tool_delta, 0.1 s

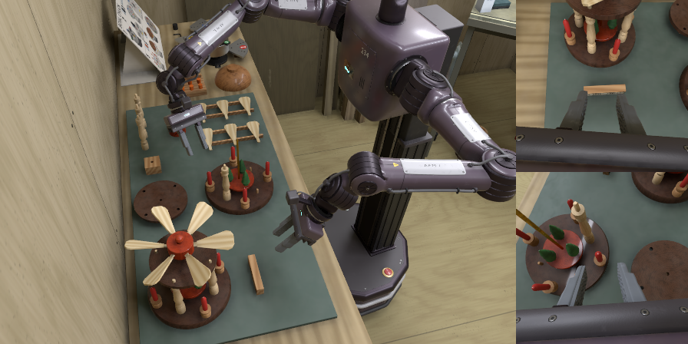R -183 947 1002, 32 82 -47, -82 0 -57, 40. L 52 931 660, -61 79 -6, -9 0 100, 37. Base. Camera 1127, 0 72 69, 100 0 0

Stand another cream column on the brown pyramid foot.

R471512472490500515500 L500499500 B500500500
